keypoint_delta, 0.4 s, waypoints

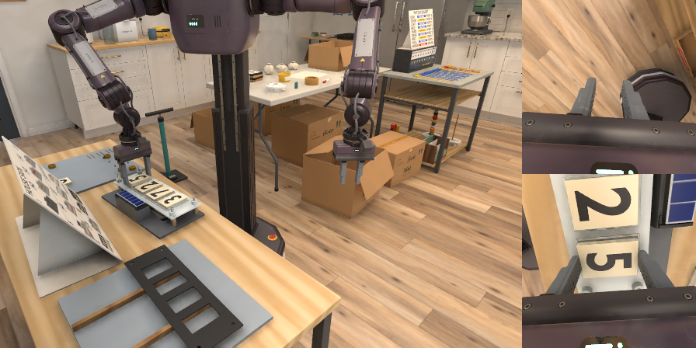R -426 552 1067, 1 100 -6, -66 -4 -75, 74. L 262 502 939, 0 100 0, -100 0 -3, 34. Base. Camera 618, -1 46 89, 100 1 0

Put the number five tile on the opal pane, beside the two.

R502504491490497507502504521 L500500500500500500500500500 B500500500
